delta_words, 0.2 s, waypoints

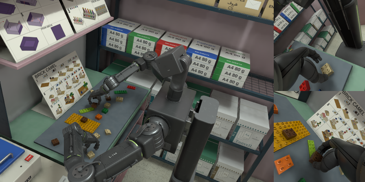R -135 954 1217, 0 100 0, -99 0 16, 26, tips 13 21 104, 20 60 105, 5 60 105, -8 35 48, -18 34 44. L -99 963 844, 0 100 0, -73 0 -68, 43, tips 13 -11 104, 20 -67 106, 5 -67 105, -8 -33 55, -18 -33 50. Base. Camera 1024, 8 56 83, 99 -14 0

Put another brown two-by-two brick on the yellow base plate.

R right 15 down 10 near 135 cw 13 close 16t502523492i499488497m500488496r500501499l500500500 L right 0 close 1t500499500i500500500m500500500r500500499l500499500 B500501500
